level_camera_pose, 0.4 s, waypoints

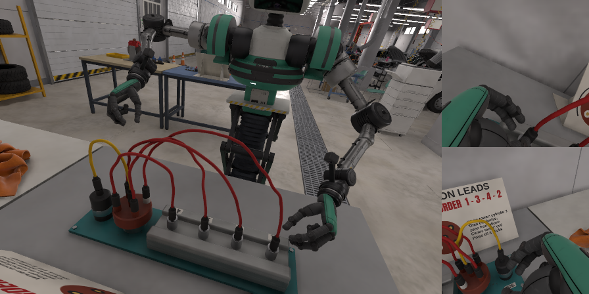R -247 266 599, 39 75 -53, -80 0 -59, 25, tips 15 27 124, 24 67 126, 6 67 125, -10 40 66, -21 39 60. L 216 400 341, -86 48 -17, -19 1 98, 18, tips 19 -31 124, 25 -64 126, 6 -63 125, -10 -43 56, -22 -42 51. Base. Camera 523, 6 48 88, 99 -11 0
R438567400539575447420500441025t500500500i500500500m500500500r500500500l500500500 L554600335414548483481501598018t500500500i500500500m500500500r500500500l500500500 B500500500

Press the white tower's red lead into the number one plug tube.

Rm500500501l501500499 L572588341416553486484501599032t497507500i500494500m500493501r500503506l501503506
